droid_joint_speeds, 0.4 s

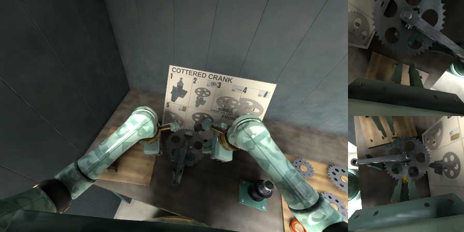R joints 16 23 -34 116 70 -106 -6, 383 -88 158, 21 38 -90, 98 -13 17, 13. L joints 22 17 -41 104 69 -120 3, 385 90 115, 10 -14 -98, -99 -12 -8, 18. Torso joints 461. Base. Head 5 52. Camera 106 6 692, 61 5 -79, 9 -100 0

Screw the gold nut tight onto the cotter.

[-0.29, -0.06, 0.20, -0.20, -0.22, 0.96, -0.79, 1.00, 0.45, -0.30, -0.03, -0.59, 0.60, -0.22, -0.40, 0.84, -0.002, 0.000, 0.000, 0.000, 0.00, 0.00]
